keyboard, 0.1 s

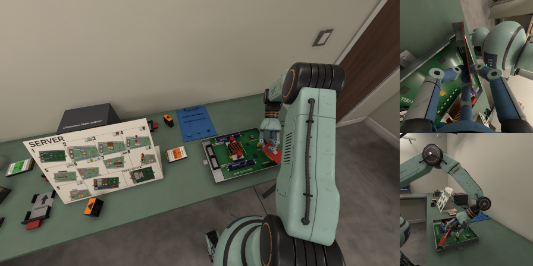R 334 619 381, -4 67 -74, -61 -60 -51, 0, tips 0 -9 145, 9 7 146, -4 1 144. Base. Camera 695, 0 79 61, 100 0 0

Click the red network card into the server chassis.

> r1 z19 index -1 -1 -1 middle 1 0 -1
